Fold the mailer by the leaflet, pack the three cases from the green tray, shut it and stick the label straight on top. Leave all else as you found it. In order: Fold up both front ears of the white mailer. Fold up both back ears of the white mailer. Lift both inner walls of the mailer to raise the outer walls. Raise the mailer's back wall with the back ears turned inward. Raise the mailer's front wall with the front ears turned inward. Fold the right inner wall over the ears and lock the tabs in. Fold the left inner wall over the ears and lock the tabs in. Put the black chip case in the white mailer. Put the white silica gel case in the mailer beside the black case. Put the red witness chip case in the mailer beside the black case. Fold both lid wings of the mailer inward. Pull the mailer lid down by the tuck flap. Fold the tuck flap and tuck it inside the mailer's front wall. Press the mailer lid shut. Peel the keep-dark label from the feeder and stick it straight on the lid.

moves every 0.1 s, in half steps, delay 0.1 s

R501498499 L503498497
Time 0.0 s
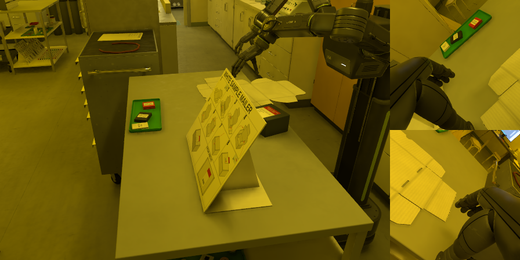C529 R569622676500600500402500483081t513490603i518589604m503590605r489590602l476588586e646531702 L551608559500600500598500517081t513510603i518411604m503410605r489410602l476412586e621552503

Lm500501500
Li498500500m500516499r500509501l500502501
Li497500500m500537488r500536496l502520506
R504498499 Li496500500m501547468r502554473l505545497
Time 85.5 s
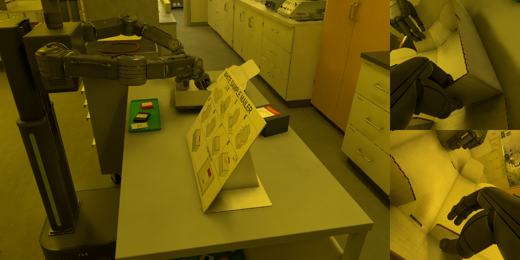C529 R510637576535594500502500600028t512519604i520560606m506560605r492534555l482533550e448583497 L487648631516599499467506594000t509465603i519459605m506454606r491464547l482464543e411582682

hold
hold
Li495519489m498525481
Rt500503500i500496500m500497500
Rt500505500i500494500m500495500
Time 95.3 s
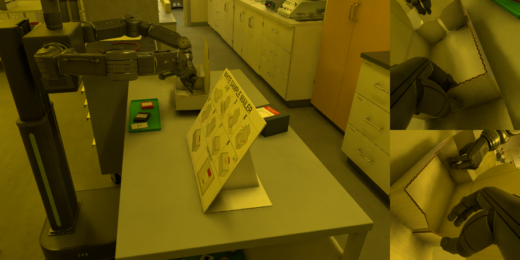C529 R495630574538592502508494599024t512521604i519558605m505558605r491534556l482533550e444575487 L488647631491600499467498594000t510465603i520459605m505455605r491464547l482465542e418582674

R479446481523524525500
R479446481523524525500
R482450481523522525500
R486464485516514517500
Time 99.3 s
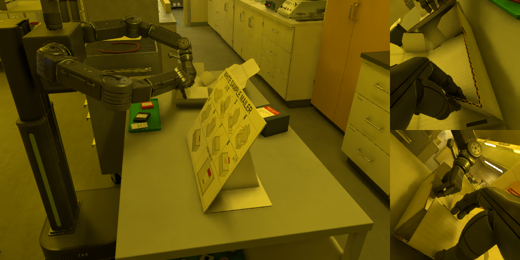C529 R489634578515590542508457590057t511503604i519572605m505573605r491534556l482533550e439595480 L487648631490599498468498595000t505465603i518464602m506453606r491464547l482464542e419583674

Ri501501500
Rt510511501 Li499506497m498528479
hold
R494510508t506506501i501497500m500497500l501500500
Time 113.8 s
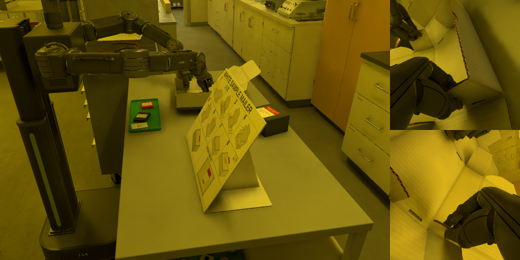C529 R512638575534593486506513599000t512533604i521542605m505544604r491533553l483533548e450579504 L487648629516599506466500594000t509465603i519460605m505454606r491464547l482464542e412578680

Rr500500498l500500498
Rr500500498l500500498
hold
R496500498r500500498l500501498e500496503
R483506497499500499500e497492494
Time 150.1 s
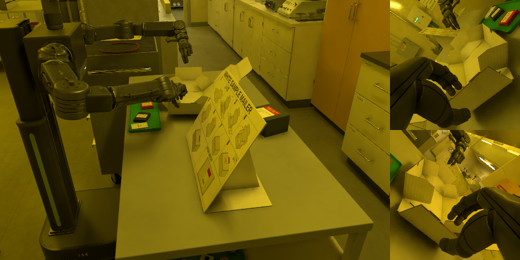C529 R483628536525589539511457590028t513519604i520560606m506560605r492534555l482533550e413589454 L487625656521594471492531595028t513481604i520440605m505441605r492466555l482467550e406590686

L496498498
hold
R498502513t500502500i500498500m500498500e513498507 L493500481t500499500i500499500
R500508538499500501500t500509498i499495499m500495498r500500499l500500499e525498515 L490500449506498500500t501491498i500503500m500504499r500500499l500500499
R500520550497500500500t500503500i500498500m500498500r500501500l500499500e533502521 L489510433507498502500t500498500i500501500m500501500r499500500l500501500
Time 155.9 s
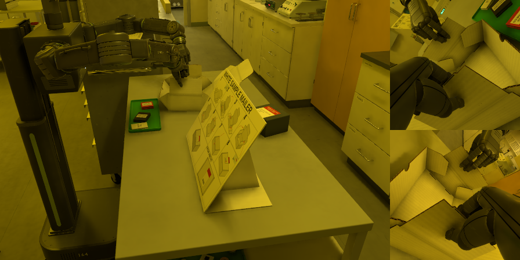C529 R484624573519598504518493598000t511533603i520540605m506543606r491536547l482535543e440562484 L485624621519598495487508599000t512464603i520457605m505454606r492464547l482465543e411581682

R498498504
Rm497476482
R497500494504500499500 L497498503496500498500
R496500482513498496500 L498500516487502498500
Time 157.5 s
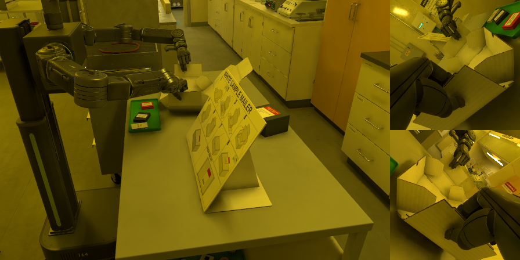C529 R484632552524591533511463592000t512533604i520541605m505543606r491536547l482535543e425584462 L486632642521591465494537593000t513465604i520457605m505455606r492464547l482465543e404594686

hold
hold
hold
hold
R499498501t505522491i496489495m498487492 L497498497t505479491i497511495m499513493
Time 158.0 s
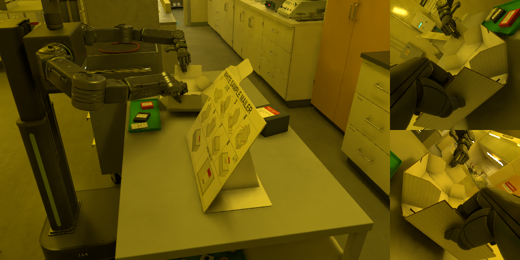C529 R484633551523591533511463592000t512533604i520541605m505542606r491536547l482535543e423586461 L486633644521591465493537593000t513465604i520457605m505455605r492464547l482465543e404594686

R497498503497502500500t501500500i500499500m500499500 L497496497t500499500i500501500m500501500
R497496506t500499500i500501500m500501500 L496496496503498500500t500501500i500499500m500499500
R497496506497500500500t500499499i499502500m499502500 L496496496t500501500i500498500m500498500
R497496506t500500499i500503500m500502499 L496496496503498500500t501501499i500498499m500498499
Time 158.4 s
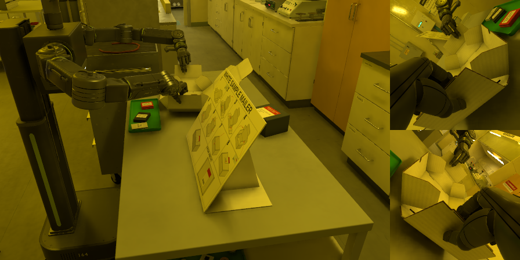C529 R484633551524592532512464593000t512529605i521541605m506544606r491536547l482535543e424585461 L485633644521592466493536593001t513468604i520455605m505453606r492464547l482465543e404594686

R497498506499500501500t500499499i501505500m500503499e508490506 L497496494503500500500t501501499i500497499m500498499
R497498506496500501500t500494500i501514500m500510500r500500502l500499503 L497496494503500500500t500508499i500492500m500492499r500501503l500501503
R497490506t501487500i500521499m500514500r500499503 L496490493506498500500t500512500i500488501m500489500
R497462506489502503500t501490500i499516498r500498506l500498505 L496460493513496502500r500502506l501501505
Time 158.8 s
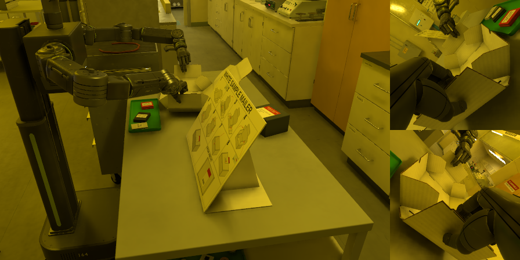C529 R483633552523592531512466593011t512525604i521547606m506550605r491536548l482534544e425584462 L485632643521592468492534594010t513472604i520450605m505448605r492465548l482466544e404594686

R495430510480502505500t500496501i499508500 L500426489524496502500t500506501
R488426528477498508500r500500503l500500502 L521422475534498501500r500500503l500500502
R477442552478490512500r500500502l501500501 L545440455540500498500r500500502l500500501
R470474573485482514500t500502500i500499500r500500502l501500501e549464555 L571470436540502495500l500500501e583450425
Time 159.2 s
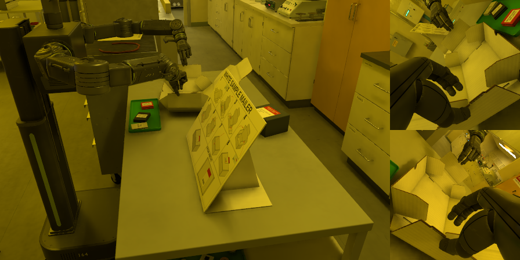C529 R482623555520596521513476596028t512518605i520560606m506559605r492534553l481533548e427576464 L487622641521596482491520598026t513480604i520442606m505441605r492466553l482466548e405587686

R465502582491476517500e553482562 L586494427540502493500r500500502e590458409
R470530567495480513500l500500501 L583516430538504491500l500500501
R476550545498486510500r500500501l500500501 L568532441534502492500r500500501
R485560519 L542548460521502494500
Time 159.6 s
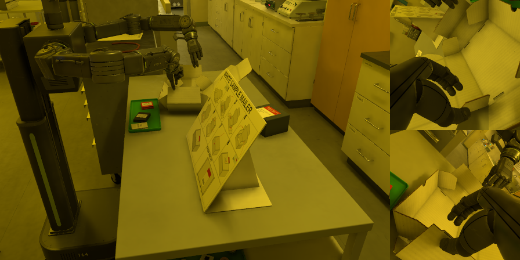C529 R477624567509598516502483599027t512519605i520559605m506559605r492534555l482533549e435572474 L502621630523597505493497600026t513480605i520442606m505441605r492466555l482467549e419580673

R493564507 L519560479l500501501
R496566501 L503570494503500497500
R497562503e508528509 L499568501
R499544501t501501500 L499548501
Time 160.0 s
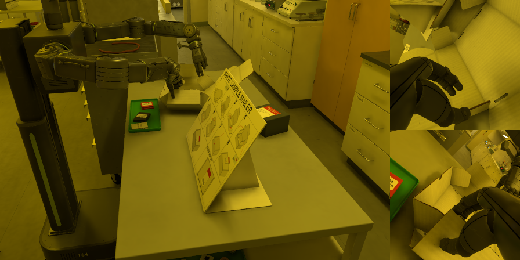C529 R476635569507598517501483599027t512520605i520559605m506559605r492534556l482533550e438577476 L506632626525596511493490599026t513480605i520442606m505441605r492466555l482467550e425583665

Rt501501499 L497524500
R497506500
hold
hold
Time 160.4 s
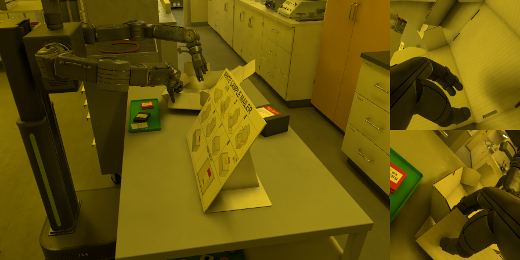C529 R476639569508598517501483598026t513520604i520559605m506559605r492534555l482533550e438579477 L506637626526596511493490599026t513480605i520442606m505441605r492466555l482467550e425586665

R496476496t500500501 L499474501
R495448491 L497448500
R496422490e492484491 L497428500e503462497
R496410490e488462490 L494426500e501460499
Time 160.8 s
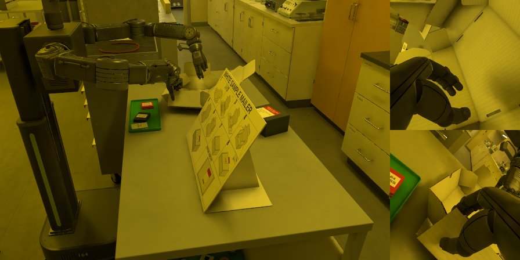C529 R476634568507598517501483599026t513520605i520559605m506559605r492534556l482533550e438578476 L506632626526596511493490599026t513480605i520442606m505441605r492466555l482467550e425584665

R497404491e492456497 L490428504497502503500
R506408497497502497500 L480436511494502505500
R535436508489510494500 L463454522488504511500
R569468520479518489500 L445476532484506515500
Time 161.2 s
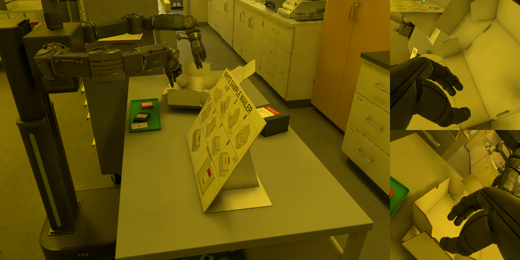C529 R476618567508598516502484599026t513520605i520559605m506559605r492534556l482533550e435571474 L504620627524597509494492599026t513480605i520442606m505441605r492466555l482467550e424578666

R591492530474524487500e542454582 L435492542481508518500
R600502533471526484500 L432502545480508519500
R601504531469526482500 L434508541480508519500
R597508527471524484500 L440520535481508518500
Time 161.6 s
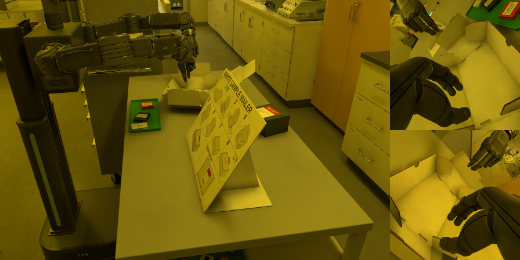C529 R493617571516599499515499599026t513520605i520559605m506559605r492534556l482533550e441564486 L493618633514599498498503600026t513480605i520442606m505441605r492466555l482467550e418579674

R574530521476520487500 L458540523487506512500e482514522
R548552513485514490500 L477554511493502507500e494512508
R524548505 L491542503
R508528500 L496522498
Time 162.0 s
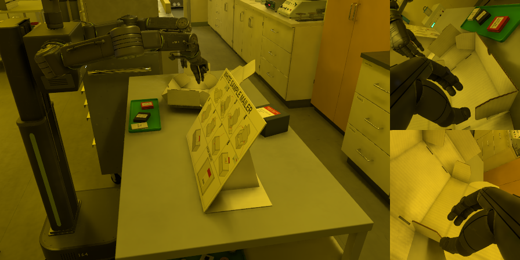C529 R505622574522596484526510596026t513520605i520559605m506559605r492534556l482533550e446561500 L487625637508599490501510599026t513480605i520442606m505441605r492466555l482467550e414582679

hold
hold
hold
R456502503504498507500t500498500i500502500m500501500e495492489 L499508499
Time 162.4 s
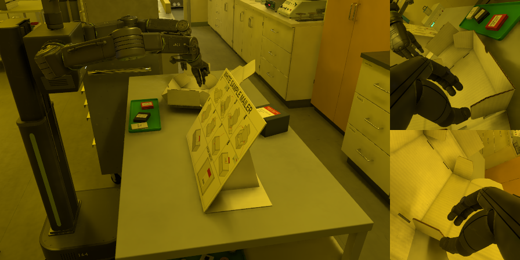C529 R506624574523596483526510596026t513520605i520559605m506559605r492534556l482533550e447563501 L486627637507599490501510599026t513480605i520442606m505441605r492466555l482467550e414583679

R415504506509496516500e488490470 L499518499
R384504508513496523500e483488458 L497526497
R374504509513496526500 L496526498
R375506511513496526500 L496528498
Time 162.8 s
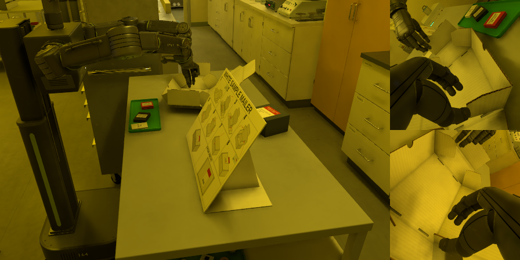C529 R492625576514598489524507597029t513518605i520561605m506560605r492534556l482533550e445561497 L486630637507599490501510599026t513480605i520442606m505441605r492466555l482467550e414584679

R384514511513494526500 L499528499
R413532507509496521500 L500528500
R449554504e506522497 L500526500
R476568501e511526509 L497526500
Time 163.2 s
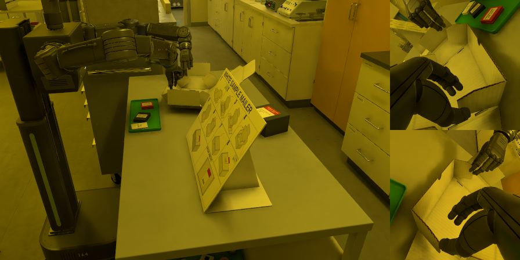C529 R473629577502600496520504598029t513518605i520561605m506560605r492534556l482533550e443562490 L486635637507599490501510599026t513480605i520442606m505441605r492466555l482467550e414586679

R490568501e514528515 L497524500
R494548500e511524512 L497518500
hold
R497506497
